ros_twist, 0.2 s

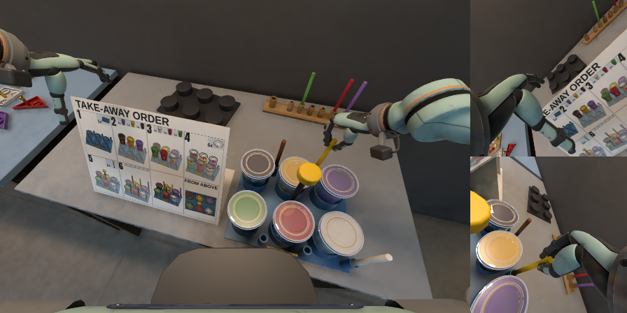R 396 -238 210, 0 1 -100, 87 50 0, 7, tips 12 27 104, 20 46 105, 5 48 105. L 416 294 325, 0 -1 -100, -97 24 0, 81, tips 13 24 95, 18 -102 96, 3 -103 97. Base. Head 0 52. Camera 108 0 584, 56 0 -83, 0 -100 0

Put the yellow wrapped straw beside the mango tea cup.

right_twist: {linear: {x: -0.009, y: 0.004, z: -0.102}, angular: {x: 0.00, y: 0.00, z: 0.00}}
right_gripper: {position: 0.005}
right_thumb: {thumb_x: 0.000, thumb_y: 0.000, thumb_z: 0.000}
right_index: {index_x: 0.000, index_y: 0.000, index_z: 0.000}
right_middle: {middle_x: 0.000, middle_y: 0.000, middle_z: 0.000}
left_twist: {linear: {x: 0.000, y: 0.000, z: 0.000}, angular: {x: 0.00, y: 0.00, z: 0.00}}
left_gripper: {position: 0.081}
left_thumb: {thumb_x: 0.000, thumb_y: 0.000, thumb_z: 0.000}
left_index: {index_x: 0.000, index_y: 0.000, index_z: 0.000}
left_middle: {middle_x: 0.000, middle_y: 0.000, middle_z: 0.000}
cmd_vel: {linear: {x: 0.000, y: 0.000}, angular: {z: 0.00}}
head: {pan: 0.00, tilt: 0.00}
